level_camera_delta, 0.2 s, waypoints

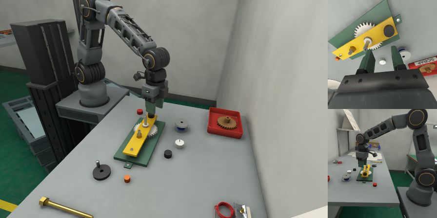R -17 367 600, 0 100 0, 53 0 85, 42. Base. Camera 482, 3 53 85, 100 -5 0

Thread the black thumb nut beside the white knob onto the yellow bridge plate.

R511502474500482500500 B500500500
